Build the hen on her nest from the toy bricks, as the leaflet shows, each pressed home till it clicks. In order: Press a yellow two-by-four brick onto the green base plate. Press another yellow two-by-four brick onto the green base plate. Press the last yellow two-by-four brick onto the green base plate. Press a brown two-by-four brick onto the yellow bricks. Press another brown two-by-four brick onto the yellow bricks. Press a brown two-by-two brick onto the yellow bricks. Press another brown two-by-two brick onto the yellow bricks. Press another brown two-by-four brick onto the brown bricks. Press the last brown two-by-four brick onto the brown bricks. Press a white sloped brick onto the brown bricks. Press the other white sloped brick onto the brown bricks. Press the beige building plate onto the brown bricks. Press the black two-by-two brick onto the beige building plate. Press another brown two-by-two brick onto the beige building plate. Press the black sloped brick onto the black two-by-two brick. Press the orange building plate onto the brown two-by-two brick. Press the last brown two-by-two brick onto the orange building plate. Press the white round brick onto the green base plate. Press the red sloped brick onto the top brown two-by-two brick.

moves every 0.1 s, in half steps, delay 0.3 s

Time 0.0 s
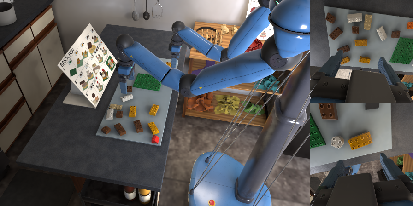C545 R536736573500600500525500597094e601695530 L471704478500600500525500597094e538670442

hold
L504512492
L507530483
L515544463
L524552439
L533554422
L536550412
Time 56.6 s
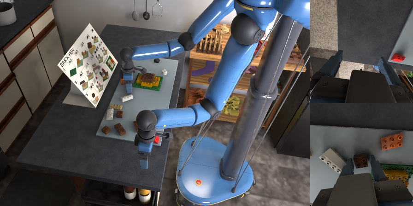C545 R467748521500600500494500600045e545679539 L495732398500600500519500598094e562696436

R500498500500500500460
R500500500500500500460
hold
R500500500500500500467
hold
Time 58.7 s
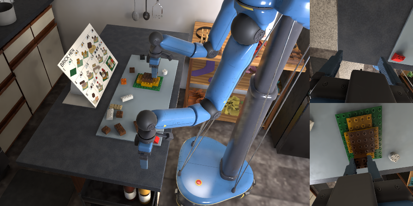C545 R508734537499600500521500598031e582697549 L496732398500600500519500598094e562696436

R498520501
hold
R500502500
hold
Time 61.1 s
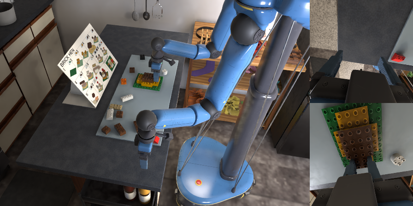C545 R507741537500600500521500598031e584697549 L496732398500600500519500598094e562696436

R498500501
R500502500500502500511
hold
hold
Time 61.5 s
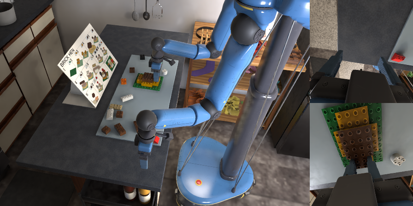C545 R507741537500600500521500598031e584697549 L495732398500600500519500598094e562696436

hold
R500496500
R500480500
R495462503500498500505
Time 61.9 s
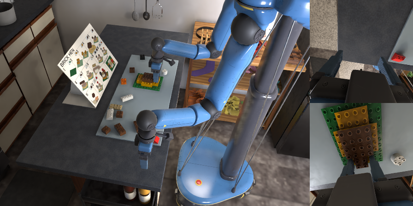C545 R507741537500600500521500598042e584697549 L495732398500600500519500598094e562696436

R471460522500494500500
R443468542500488500500
R421482555500484500500
R413494562500484500500
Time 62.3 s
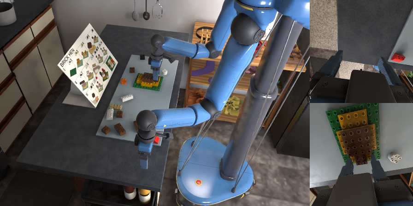C545 R504735539500600500519500598047e581697549 L496732398500600500519500598094e562696436

R411502564500484500500
R411508564502482499500
R418520560502484501500
R429530553501486502500
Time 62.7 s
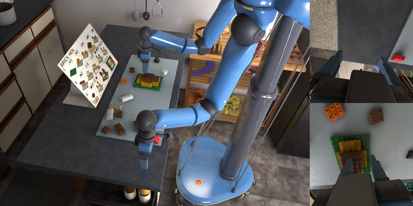C545 R486733552500600499507501600047e564691552 L495732398500600500519500598094e562696436

R446532539501490502500
R463530526501492502500
R483520513
hold
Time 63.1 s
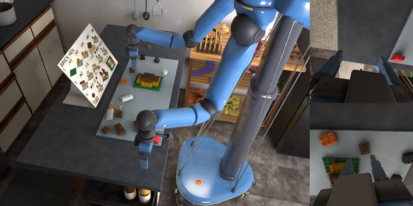C545 R470738564501600500497500600047e550683557 L495732398500600500519500598094e562696436

hold
hold
hold
hold
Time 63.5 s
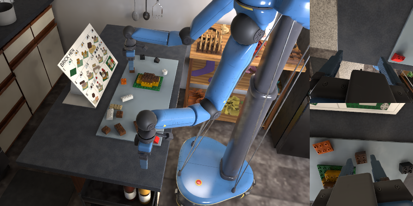C545 R468741566500600500495500600047e548682557 L495732398500600500519500598094e562696436

R500516500
R500532500
R500532500
R500520500
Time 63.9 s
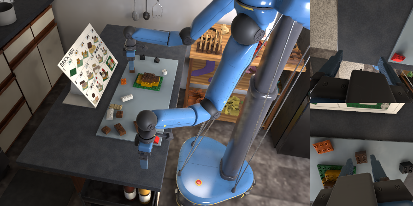C545 R468743565500600500495500600047e548682557 L495732398500600500519500598094e562696436

R500508500
R500502500
hold
R502500499500502500460
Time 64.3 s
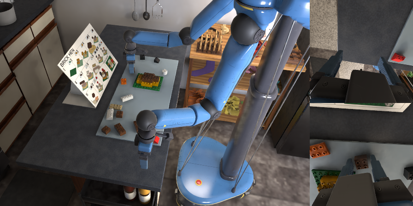C545 R468747565500600500495500600047e547681557 L495732398500600500519500598094e562696436

R502500499500502500460
R500500500500500500460
R500498500500500500460
R500498500500500500469
hold
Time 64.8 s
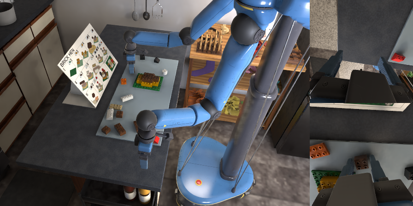C545 R468747565500600500495500600031e547682557 L495732398500600500519500598094e562696436

R500496500
R500472500
R503446495
R518442473500508500500
R532450448500518500500
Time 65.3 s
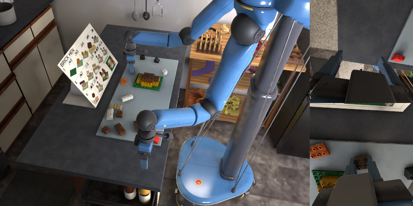C545 R468746565500600500495500600031e548682557 L495732398500600500519500598094e562696436

R546462428499524498500
R549474419499526498500
R545492424499524498500
R536508439499520498500
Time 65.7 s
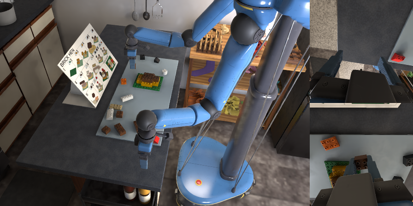C545 R472734558499600500504500600031e554686553 L495732398500600500519500598094e562696436

R522520465
R508526490
R500526500
R501520502
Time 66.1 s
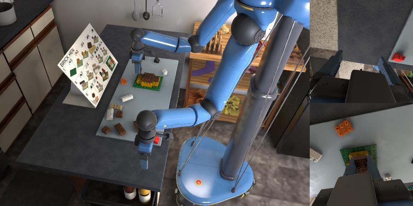C545 R481734543500600501520499598031e560689549 L495732398500600500519500598094e562696436

R500510500
R500502500
hold
hold
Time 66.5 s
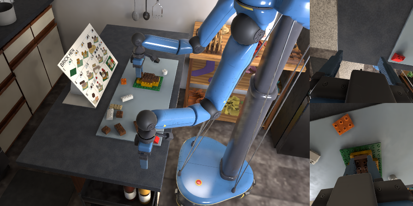C545 R482739543500600500520500598031e561690549 L495732398500600500519500598094e562696436

R504502499500502500500
R506504498
R504506499
R502508499
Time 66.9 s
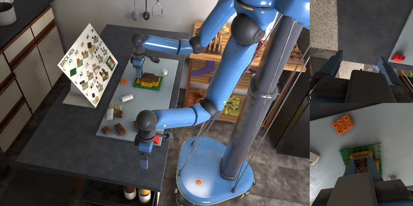C545 R482739543500600500521500598031e561690549 L495732398500600500519500598094e562696436

R502512499
R502516499
R502522499
R502526499
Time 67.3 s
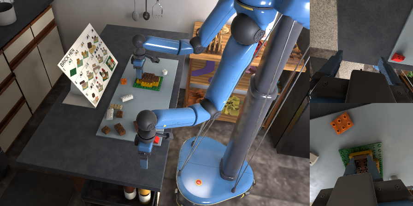C545 R482740542500600500521500598031e561690549 L495732398500600500519500598094e562696436

R502524499
hold
R502510499
R502498499
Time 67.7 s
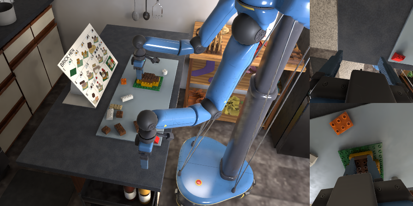C545 R482741542500600500521500598031e561690549 L496732398500600500519500598094e562696436

R502496499
hold
hold
hold
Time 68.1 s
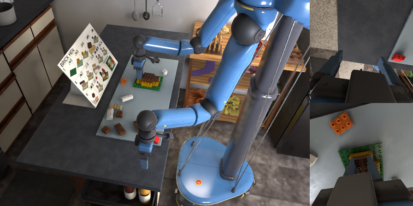C545 R482741542500600500521500598031e562690549 L495733398500600500519500598094e562697436

hold
hold
R500498500
hold
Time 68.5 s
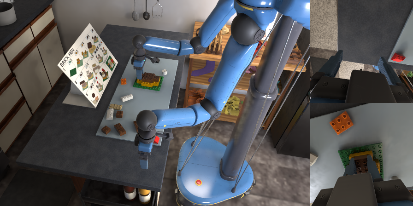C545 R483741542500600500521500598031e562690549 L496732398500600500519500598094e562696436

hold
hold
hold
R500502500500500500511
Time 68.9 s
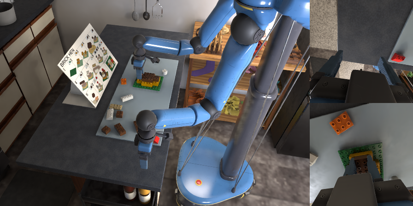C545 R482741542500600500521500598031e562690549 L495732398500600500519500598094e562696436

hold
hold
hold
hold
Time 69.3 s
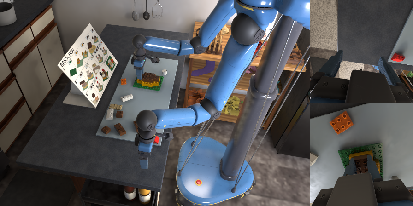C545 R482741542500600500521500598031e562690549 L495732398500600500519500598094e562696436

hold
R500496500 L499500504500502500460
R500478500 L485498520500510500460
R505462505 L471498540500518500460
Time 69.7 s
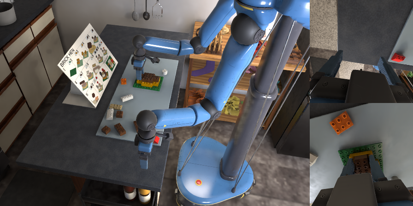C545 R482741542500600500521500598042e562690549 L495732398500600500519500598094e562696436

R525460526 L459496558500526500500
R548468552 L452494568500532500460
R563482568 L449498573501534502460
R571494575 L451506573501536502468
